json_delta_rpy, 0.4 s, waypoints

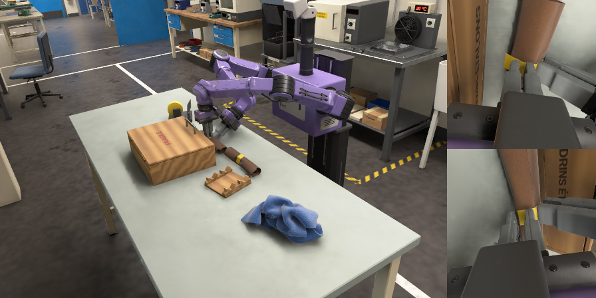R 504 -65 906, 81 3 -59, 59 2 81, 13. L 544 -63 926, 0 0 -100, -100 -3 0, 8. Base. Camera 1118 1264 1644, -38 -79 -48, -88 47 -8

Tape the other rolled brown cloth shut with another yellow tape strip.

{"right": {"position": {"x": -3.9, "y": 0.0, "z": 3.0}, "rotation": {"roll": 0.0, "pitch": 0.1, "yaw": -0.1}}, "left": {"position": {"x": 0.6, "y": 0.0, "z": -2.2}, "rotation": {"roll": 0.1, "pitch": 0.1, "yaw": -0.1}, "grip": 0.10}, "base": {"forward": 0.1, "left": 0.0, "turn_left": 0.0}}
